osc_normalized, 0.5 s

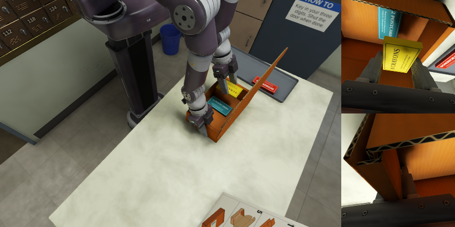R 472 -123 824, 42 1 -91, -2 100 0, 17. L 434 62 922, 47 3 -88, -5 100 0, 57. Base. Camera 591 -453 1519, -36 36 -86, 73 69 -1

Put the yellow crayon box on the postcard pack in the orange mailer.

[0.001, -0.002, -0.001, 0.000, 0.000, 0.000, 0.79, 0.003, -0.155, -0.475, 0.005, -0.002, -0.031, -0.11, 0.000, 0.000, 0.000]
